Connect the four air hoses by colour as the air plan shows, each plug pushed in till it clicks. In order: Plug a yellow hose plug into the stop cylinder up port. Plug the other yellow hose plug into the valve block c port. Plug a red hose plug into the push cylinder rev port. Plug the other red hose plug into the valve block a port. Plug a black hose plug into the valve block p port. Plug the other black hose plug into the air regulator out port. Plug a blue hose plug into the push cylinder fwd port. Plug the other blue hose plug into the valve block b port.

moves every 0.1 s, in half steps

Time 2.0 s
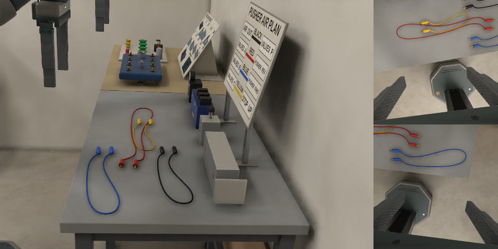C522 R429575501500600500506500400128e392521425 L437563604500600500506500400128e399510678

R498498500 L498498502
B503503501
B512511502
B524522503
R505500510 L505504510 B534532505
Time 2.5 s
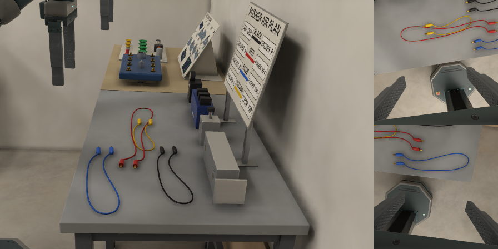C522 R435575506500600501506501400128e397521430 L442562610500600501506501400128e402510683

B541538506
B544540507
B542539506
B535533506
R490496494 B525524504
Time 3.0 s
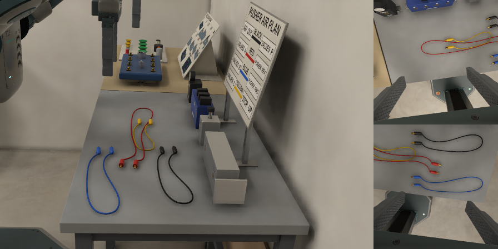C522 R455575530499600500508500400128e419521453 L461564633499600500508500400128e419510706

B513513503
hold
hold
hold
hold
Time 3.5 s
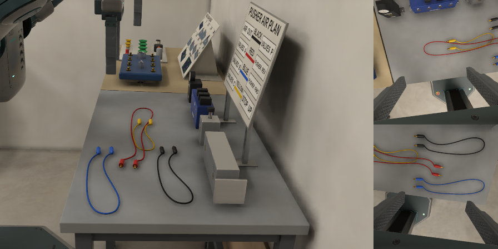C522 R457575532500600500509500400128e423521456 L462563636500600500509500400128e421510710

hold
hold
hold
hold
hold
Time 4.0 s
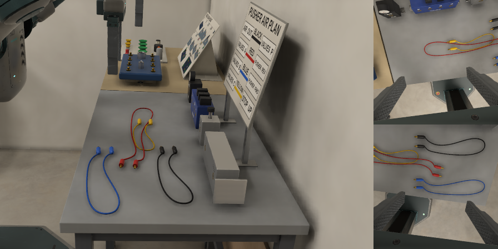C522 R458575533500600500509500400128e423521457 L463563637500600500509500400128e422510710

hold
hold
hold
hold
R497504466500506500500 L506530488500482498460
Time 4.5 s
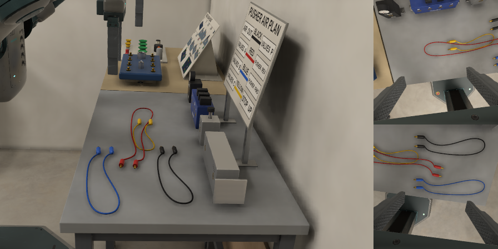C522 R458575533500600500509500400128e423521457 L463563637500600500509500400128e422510710

R499508430500514500500 L517564475500462496460
R500516386500524500500e441554430 L527594465502440496460e531514475
R503520360500530500500e427566421 L530606459502428496460e535512467
R502522346500534500500e419572421 L530608457502422494460
R500522346498534498500e421576429 L528606459502422492474
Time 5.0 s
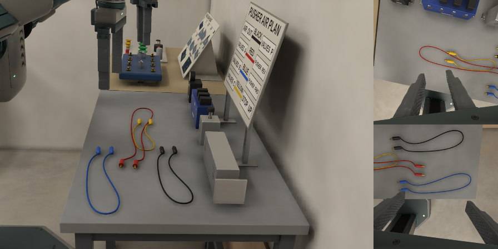C522 R459578510500600501492501400128e412531444 L468581629502600502549501413030e427512705

R499518366498530498500e432568443 L527604463502422494500
R498514392498522498500e448552460 L527602467504420494500
R497508432498514500500 L525604471504420494500
R499504464 L523604471504420494500
L521608473504420496500
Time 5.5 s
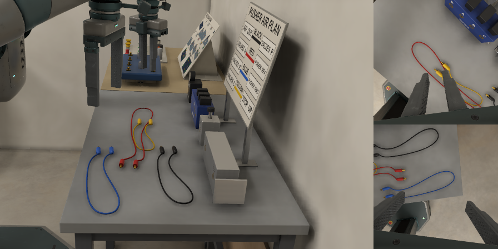C522 R459581492500600501480501402128e402541436 L473600623503600506584501446028e435514694

L519610475504420496500
L517618477506420496500e547536432
L515622479506422498500e547542432
L511616482504436498500
L507602486502454498500
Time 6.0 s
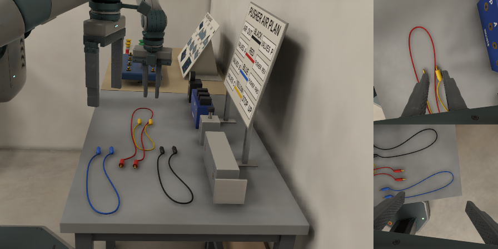C522 R459581492500600500479500402128e402542436 L477625618499599512600501499028e444521682

L504568492
L500536498
L498512500
hold
R496498502
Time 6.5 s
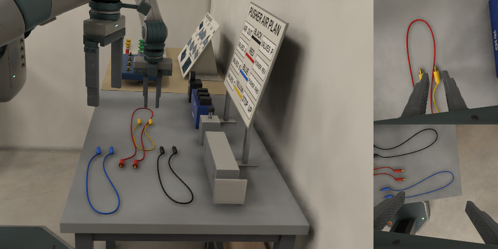C522 R459581492500600500479500402128e402541436 L478632617499599512600500506028e447526679

L498498502500500500500
hold
L498498502
R496496504 L498498502
L496496504
R496496504
R496496504
L498498502
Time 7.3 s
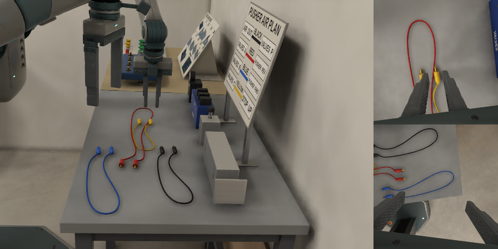C522 R459581492500600500479500402128e402541436 L478632618499599512600500506028e447526679

hold
hold
L500532490500498500493
L501562478500496500500
L501584476
L501580482e527550465
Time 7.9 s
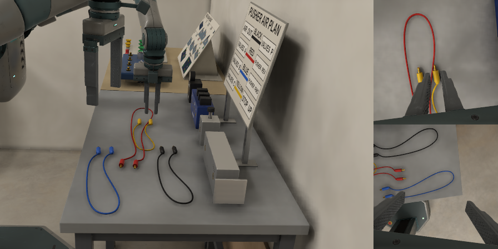C522 R459581492500600500479500402128e402541436 L478639615499599512600500508021e450530676

L500556490500498498500
hold
hold
hold
L498500502
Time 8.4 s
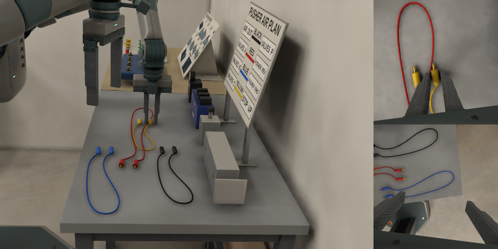C522 R459581492500600500479500402128e402541436 L478646614499599512600499509021e452534673

hold
hold
hold
L498500502500500500479
hold
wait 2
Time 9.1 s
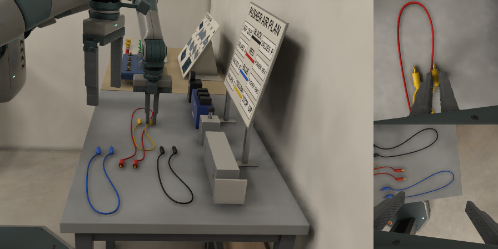C522 R459581492500600500479500402128e402541436 L478646614499599512600500509013e452534673

hold
hold
L502470498500510500500
L504442494500520500500
L509422486500540500500
L511420478500556500500
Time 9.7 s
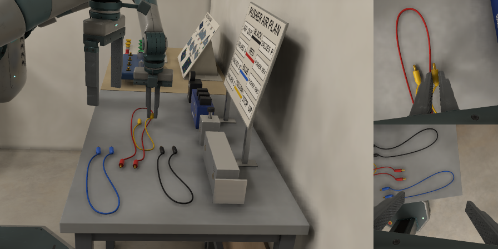C522 R459581492500600500479500402128e402541436 L479639612501599512600500496013e451531674

L517430467500570500500
L522442459500574500500e499488480
L528458451500576500500e505496470
L530470447500576500500
L532482443500576498500
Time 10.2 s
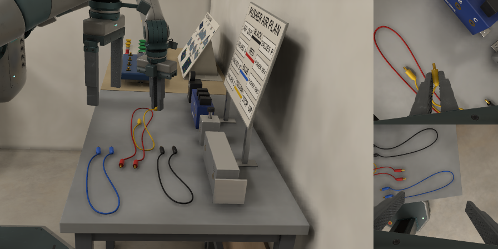C522 R459581492500600500479500402128e402541436 L485629604506599510586500448013e450528670

L530490441500578498500
L532496441500578498500
L536500441500578500500
L540506442500576500500
L544512444500576500500
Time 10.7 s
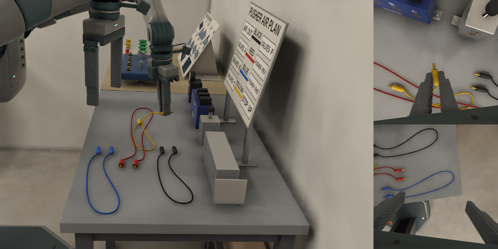C522 R459581492500600500479500402128e402541436 L492629592510599506548500412013e454534663

L552520448500576498500e517546465
L558528456498574498500e519552463
L563536470498556498500
L561540484
L546530494500514498500
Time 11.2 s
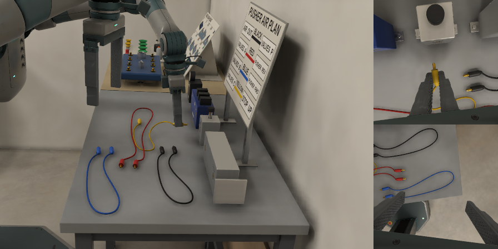C522 R459581492500600500479500402128e402541436 L502634585512599501512500401013e457543657

L526516499
hold
hold
hold
hold
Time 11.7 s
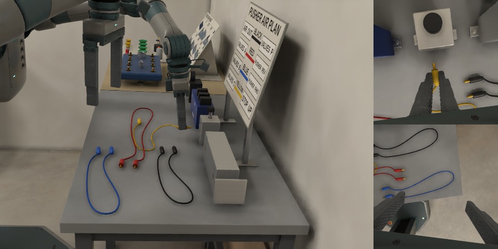C522 R459581492500600500479500402128e402541436 L506637584513599501510500400013e458546655

L518498495
L536498489
L544498488500502500500
L536500493
L526498497
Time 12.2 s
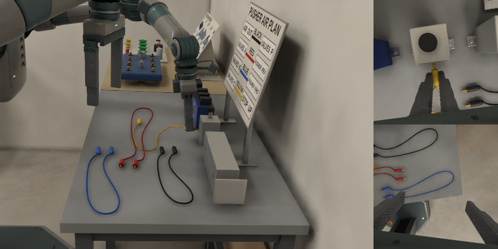C522 R459581492500600500479500402128e402541436 L512637583512599501509500400013e458549651

L518496501
L512496504
hold
hold
hold
L508498504
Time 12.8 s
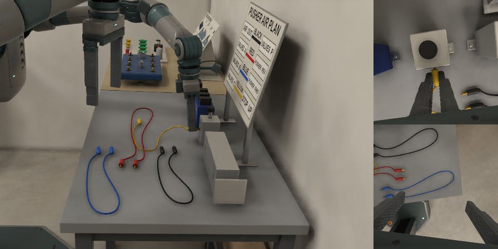C522 R459581492500600500479500402128e402541436 L514637583512599501509500400013e458550650

L514498503
L524498505
L526498505
L524498505
hold
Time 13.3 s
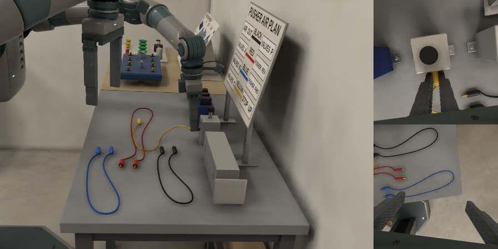C522 R458581492500600500479500402128e402541436 L516637583510599501509500400013e459551648

hold
hold
hold
L508498504
L502498504498500496515
L500498504
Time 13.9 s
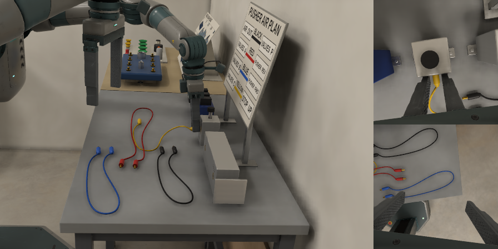C522 R459581492500600500479500402128e402541436 L517637583511599501509500400028e459551648

L496500502
L492498500500500498500
L490492500500498498500
L478470503500494498500
L462448509500486500500
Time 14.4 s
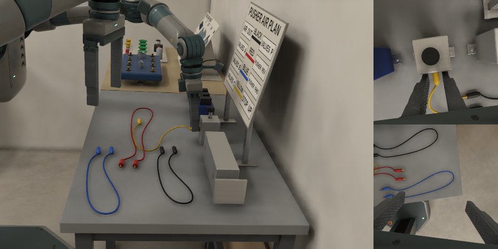C522 R459581492500600500479500402128e402541436 L516635583512599501510500401028e459550650

L445440522500468500500
L429446537500448500500
L424464547500434500500e484440541
L422480553500426502500e484448541
L426492553500424502500e483456537
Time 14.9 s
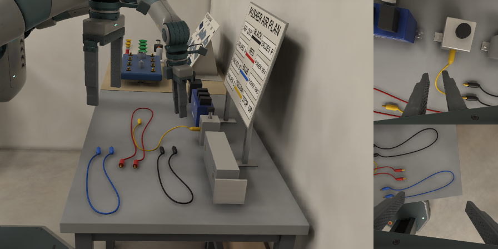C522 R459581492500600500479500402128e402541436 L503627590512599505546499411028e455538658

L428500555500424502500e485464535
L430504553500424502500
L432506555500424502500
L432508555500422502500
L432510555500422502500
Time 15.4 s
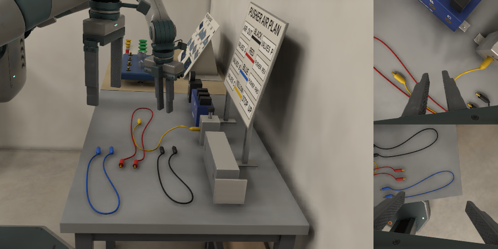C522 R459581492500600500479500402128e402541436 L489628600507599510584500446028e452531665

L430512555498422502500
L430510555500424500500e483474535
L426512557500424500500e481472537
L424512559500426500500e479472537
L424512559500440502500e480476543
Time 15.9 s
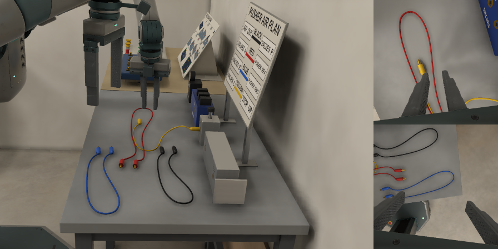C522 R459581492500600500479500402128e402541436 L476631611502599512600499494028e449525673

L430510555500456502500
L449506540500474502500
hold
hold
hold
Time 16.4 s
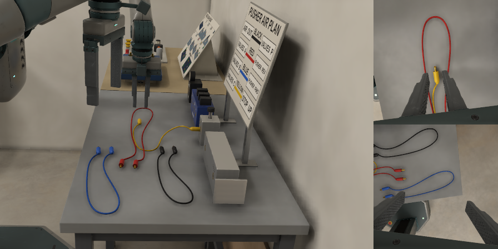C522 R459581492500600500479500402128e402541436 L468632616499599512600500509028e446522679

hold
hold
L498530490
L497560480
L497580476500498498500
L499578482
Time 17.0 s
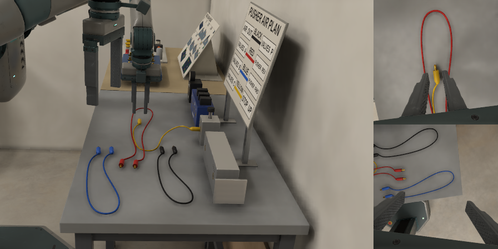C522 R459581493500600500479500402128e402541436 L468637615499599512600500509028e449527676

L498554492
hold
hold
hold
hold
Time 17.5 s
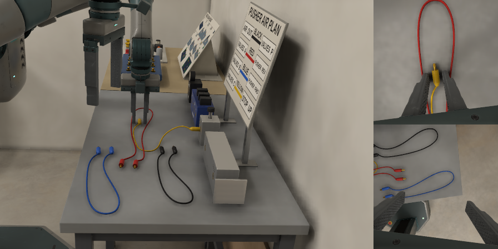C522 R459581493500600500479500402128e402541436 L468646613500599512599499510028e451531673

hold
L498498500500500500472
hold
hold
hold
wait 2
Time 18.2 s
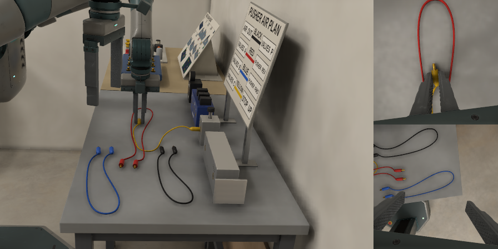C522 R459581492500600500479500402128e402541436 L468646613499599512599499510013e451531673

L502470502500510500500
L506444504500522500500e486470511
L514424503500542500500e481462517
L518424505500558500500e481468521
L526432507500570500500e485480523
